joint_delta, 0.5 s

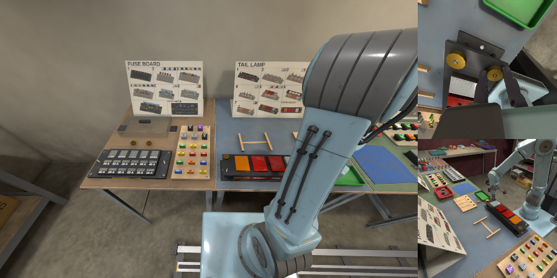R joints -15 17 -64 133 12 49 -25, 312 -209 73, 0 1 -100, -81 -59 -1, 25. Torso joints 431. Base. Camera 18 186 575, 65 1 -76, 2 -100 0

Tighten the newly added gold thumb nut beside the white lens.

R435648321485643618929490 B500500500
